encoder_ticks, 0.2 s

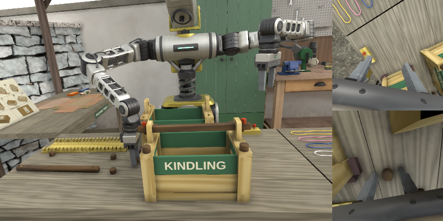R joints 83 39 -116 89 -96 60 141, 453 -209 16, 0 0 -100, 100 4 0, 47. L joints 115 75 -106 125 -80 93 -83, 340 299 257, 0 0 -100, 74 -67 0, 67. Torso joints 457. Base. Camera 1173 2 433, -95 -10 -30, -9 99 -7
2988,2492,734,3065,954,2731,3654,47,3358,2904,843,3472,1139,3109,1108,67,457,0,0,2048

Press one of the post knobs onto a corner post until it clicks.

2986,2491,733,3065,951,2729,3656,47,3358,2904,843,3472,1139,3108,1108,67,457,0,0,2048
